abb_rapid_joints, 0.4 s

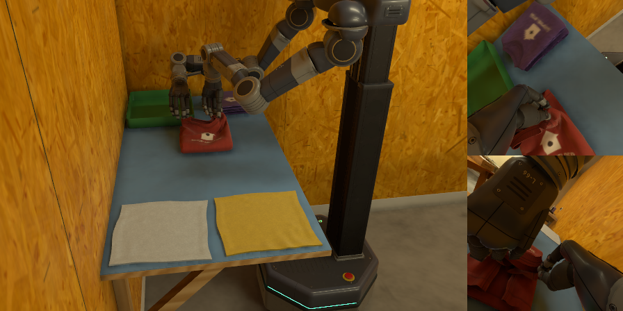R joints 25 42 -29 57 79 -92 -86, 535 -114 881, 1 39 -92, 2 92 39, 0, tips 16 40 123, 22 48 125, 7 48 126, -13 47 122, -27 49 109. L joints -15 60 -62 64 53 -93 -20, 409 -109 881, -1 53 -85, -1 85 53, 0, tips 14 -47 124, 24 -59 126, 4 -58 126, -13 -50 122, -28 -52 109. Torso joints 600. Base. Camera 563 1373 1564, -12 -86 -50, -99 14 -1
T_ROB_R: MoveAbsJ [25.4,42.0,-29.4,57.1,79.0,-92.1,-85.9], vmax, fine, tool0;
T_ROB_R: g_MoveTo 0.0;
T_ROB_R: Set_thumb [15.8,40.0,123.4];
T_ROB_R: Set_index [21.7,48.3,125.0];
T_ROB_R: Set_middle [7.4,47.6,125.6];
T_ROB_R: Set_ring [-12.5,46.8,121.9];
T_ROB_R: Set_little [-27.2,49.1,109.5];
T_ROB_L: MoveAbsJ [-15.1,59.9,-62.4,64.4,52.6,-93.5,-19.7], vmax, fine, tool0;
T_ROB_L: g_MoveTo 0.0;
T_ROB_L: Set_thumb [14.4,-47.0,124.5];
T_ROB_L: Set_index [24.2,-58.9,126.2];
T_ROB_L: Set_middle [4.3,-57.7,125.8];
T_ROB_L: Set_ring [-12.7,-50.3,121.9];
T_ROB_L: Set_little [-27.9,-52.5,109.2];
Set_torso [599.8];
Set_base [0.0,0.0,0.0];

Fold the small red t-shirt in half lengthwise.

T_ROB_R: MoveAbsJ [25.7,42.2,-28.5,49.8,80.3,-92.6,-93.7], vmax, fine, tool0;
T_ROB_R: Set_thumb [18.8,68.4,109.7];
T_ROB_R: Set_index [19.1,30.6,116.1];
T_ROB_R: Set_middle [4.8,37.7,119.8];
T_ROB_R: Set_ring [-12.6,47.7,122.0];
T_ROB_R: Set_little [-27.1,49.1,109.5];
T_ROB_L: MoveAbsJ [-19.9,59.8,-63.3,57.2,51.5,-90.6,-21.1], vmax, fine, tool0;
T_ROB_L: Set_thumb [19.1,-81.1,106.5];
T_ROB_L: Set_index [19.3,-38.9,117.1];
T_ROB_L: Set_middle [4.7,-46.6,120.6];
T_ROB_L: Set_ring [-12.7,-50.4,121.8];
T_ROB_L: Set_little [-27.8,-52.5,109.2];
Set_base [0.1,0.0,0.0];
